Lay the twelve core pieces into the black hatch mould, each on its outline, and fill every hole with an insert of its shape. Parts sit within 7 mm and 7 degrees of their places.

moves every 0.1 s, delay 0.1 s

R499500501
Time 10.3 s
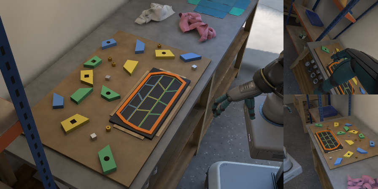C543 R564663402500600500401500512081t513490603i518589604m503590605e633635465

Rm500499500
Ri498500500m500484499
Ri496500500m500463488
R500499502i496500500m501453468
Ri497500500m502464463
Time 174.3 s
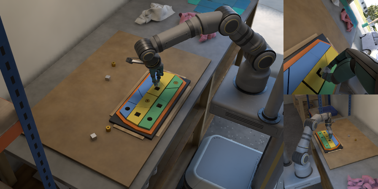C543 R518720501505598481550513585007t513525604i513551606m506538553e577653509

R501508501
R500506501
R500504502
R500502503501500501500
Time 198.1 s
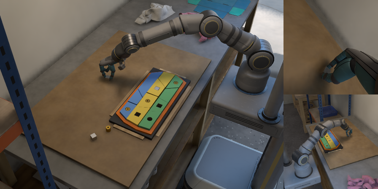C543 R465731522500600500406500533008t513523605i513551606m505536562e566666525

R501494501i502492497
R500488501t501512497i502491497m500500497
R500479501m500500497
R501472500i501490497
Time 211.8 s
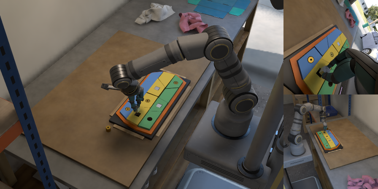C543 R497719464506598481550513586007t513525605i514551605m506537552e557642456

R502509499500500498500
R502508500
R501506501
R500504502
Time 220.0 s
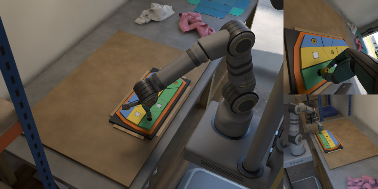C543 R509721457517598494497507600006t513525604i513551606m506537553e571636455

R500506501
R500504501
R500502502501500501500
R499501503502500502500
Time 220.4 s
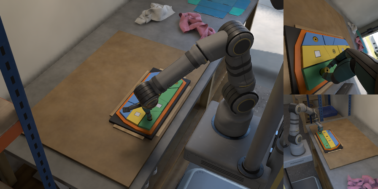C543 R509723457516598494497507600006t513525604i513551606m506537553e570636455

R500501501505500505500
R501501499508500508500
R503502497509500510500
R504503497509500510500
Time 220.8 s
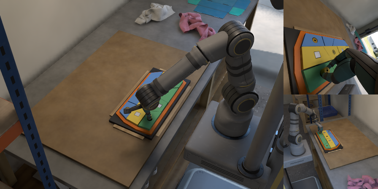C543 R509723458510599501497500600006t513525604i513551606m506537553e571636454

R503504499506500507500
R502505499
hold
hold
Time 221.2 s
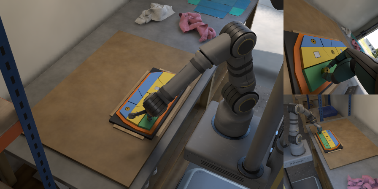C543 R510725457502600508498493600006t513525604i513551606m506537553e571636453

hold
hold
Rt501505499i500494498
Rt500499500i500499500
Ri500501500
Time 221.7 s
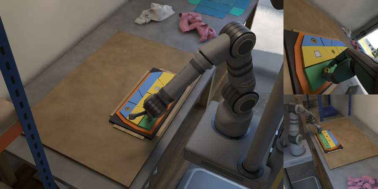C543 R510725457502600508498493600007t513525605i513551606m506537553e571636453

Rt500499500i500502500
Rt500499500i500502500
Rt500497500i500503500
Rt500496500i500506500m500500503
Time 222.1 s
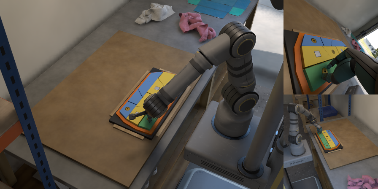C543 R510725457502600507498493600009t513523605i513553606m506537553e571636453

Rt500498500i500505499
Ri500503499m500500506
Rm500500505
R500497501m499500505
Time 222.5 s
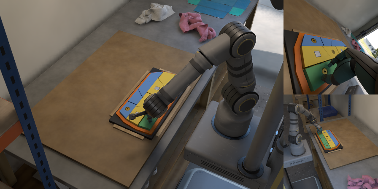C543 R510725457502600507498493600014t513520605i513558605m506537558e571636453

R500493501
R503486501t500494500i500505500
R508478502t500489500i500511500m500500501
R517470502t500484500i499515500
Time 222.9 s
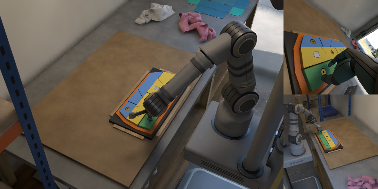C543 R510722457502600507498493600018t513518605i513561605m505537561e574635454

R527464502t500482500i499517500
R536460502500500501500t500481499i500515500
R543459502t500484498i500514498
R545460503i500510498
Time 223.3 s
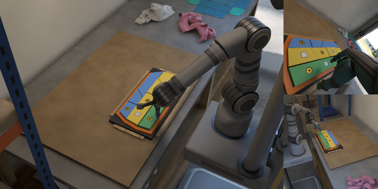C543 R519710457501600507497493600050t513497605i512582605m505537562e590633459

R543464503i500506499
R536470502
R528477502
R518486501
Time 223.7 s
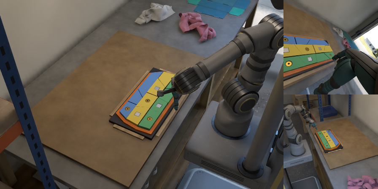C543 R534698458501600507497493600060t513490603i512589604m505537562e606636464

R508493501
hold
hold
hold
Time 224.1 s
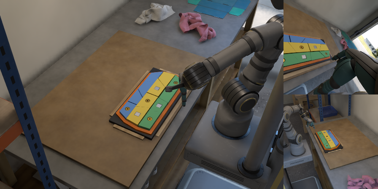C543 R537695458501600507497493600060t512490603i513588604m505537562e608636465

hold
hold
hold
hold
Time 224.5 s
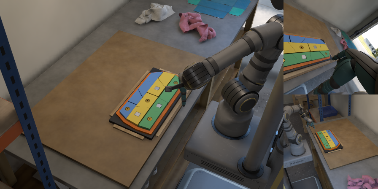C543 R537695458501600507498493600060t512490603i513588604m505537562e608636465

hold
hold
hold
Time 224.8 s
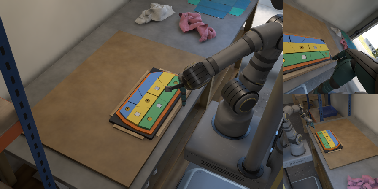C543 R537695458501600507498493600060t512490603i513588604m505537562e608636465

hold
hold
hold
hold
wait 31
done
